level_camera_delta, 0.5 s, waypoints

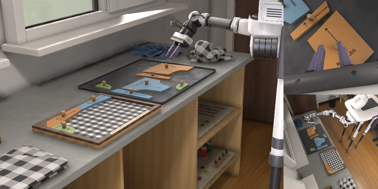R 124 593 2233, -60 74 -32, -47 0 88, 28. Base. Camera 670, -1 33 94, 100 3 0

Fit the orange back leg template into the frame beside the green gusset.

R512507523500499499500
